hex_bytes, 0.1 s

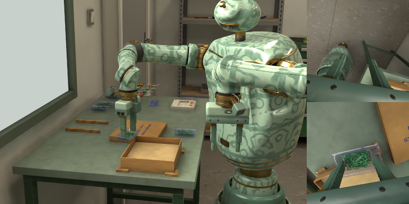R -88 482 1395, 0 100 1, 41 -1 91, 64. L 200 405 1044, 0 100 1, -100 0 8, 54. Base. Camera 1367, 0 26 97, 100 0 0

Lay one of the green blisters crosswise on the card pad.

72871180080180173B64A800800800800800800834800800800
